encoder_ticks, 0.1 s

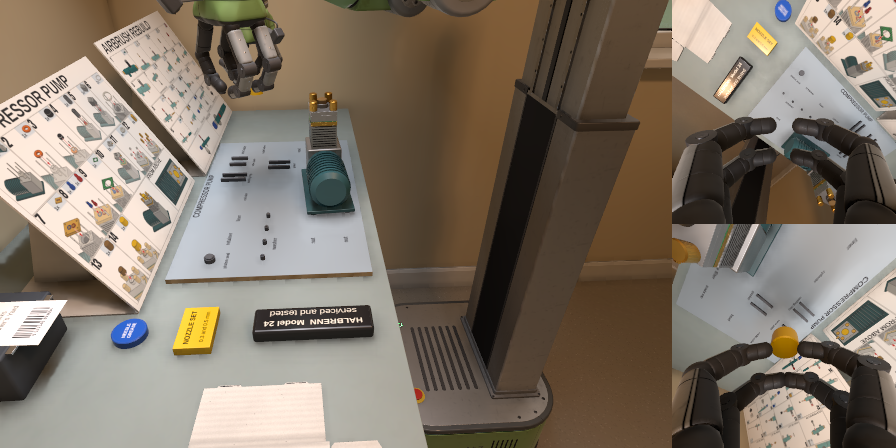R joints -20 -7 57 62 118 135 102, 522 -91 1020, 15 -15 -98, 73 68 1, 24, tips 18 -18 131, 18 21 131, -18 6 130, -18 -5 131. L joints 6 -16 83 51 107 162 -128, 491 239 1096, 0 0 -100, 65 -76 0, 15, tips 19 15 131, 18 -16 131, -18 -15 130, -18 15 130. Torso joints 848. Base. Camera 389 846 1278, -4 -83 -55, -100 5 0
1825,1967,2696,2757,3390,3589,3211,24,18,-18,131,18,21,131,-18,6,130,-18,-5,131,2113,1867,2989,2626,3270,3893,593,15,19,15,131,18,-16,131,-18,-15,130,-18,15,130,848,0,0,2048

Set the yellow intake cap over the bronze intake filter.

1774,1861,2811,2781,3247,3746,3265,9,18,-12,128,18,10,126,-18,-2,126,-18,3,126,2113,1866,2990,2628,3270,3892,594,15,19,15,131,18,-16,131,-18,-15,130,-18,15,130,847,0,0,2048
